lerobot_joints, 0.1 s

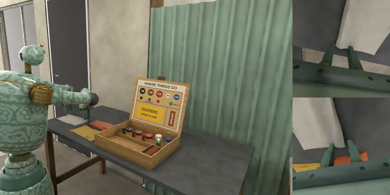R joints 88 7 -88 78 113 -107 7, 510 9 35, -3 -1 -100, 99 13 -3, 32. L joints 88 52 -89 108 111 -101 7, 473 244 35, -3 0 -100, -99 -14 3, 32. Torso joints 256. Base. Camera -344 -1361 599, 74 63 -23, 65 -76 4
{"right_j1.pos": 88.0, "right_j2.pos": 7.2, "right_j3.pos": -88.3, "right_j4.pos": 77.8, "right_j5.pos": 112.7, "right_j6.pos": -106.9, "right_j7.pos": 7.1, "right_grip.pos": 29, "left_j1.pos": 87.5, "left_j2.pos": 51.6, "left_j3.pos": -89.4, "left_j4.pos": 108.3, "left_j5.pos": 111.3, "left_j6.pos": -101.3, "left_j7.pos": 6.7, "left_grip.pos": 29, "t1.pos": 256.4, "forward.pos": 0.0, "left.pos": 0.0, "turn_left.pos": 0.0}

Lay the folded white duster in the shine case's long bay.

{"right_j1.pos": 87.0, "right_j2.pos": 7.0, "right_j3.pos": -88.5, "right_j4.pos": 77.1, "right_j5.pos": 111.9, "right_j6.pos": -106.3, "right_j7.pos": 6.4, "right_grip.pos": 29, "left_j1.pos": 86.2, "left_j2.pos": 51.3, "left_j3.pos": -89.2, "left_j4.pos": 106.9, "left_j5.pos": 110.5, "left_j6.pos": -100.1, "left_j7.pos": 5.1, "left_grip.pos": 29, "t1.pos": 256.3, "forward.pos": -0.2, "left.pos": 0.2, "turn_left.pos": 0.0}
